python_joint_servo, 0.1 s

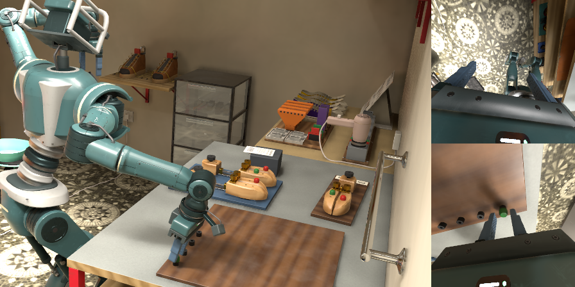R joints 85 137 -100 88 -82 91 17, -10 -643 43, -11 24 -96, -92 -39 1, 31. L joints 0 126 31 119 -44 94 -139, 301 288 316, 0 0 -100, 0 -100 0, 110. Torso joints 322. Base. Camera -756 -1481 728, 68 66 -32, 72 -69 7
right.servo_j([1.483, 2.382, -1.746, 1.529, -1.425, 1.596, 0.294])
right.gripper.move(0.031)
left.servo_j([-0.001, 2.196, 0.540, 2.078, -0.773, 1.649, -2.422])
left.gripper.move(0.110)
torso.move(0.322)
base.move(0.000, 0.000, 0.000)

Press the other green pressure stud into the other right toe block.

right.servo_j([1.488, 2.381, -1.762, 1.525, -1.429, 1.583, 0.292])
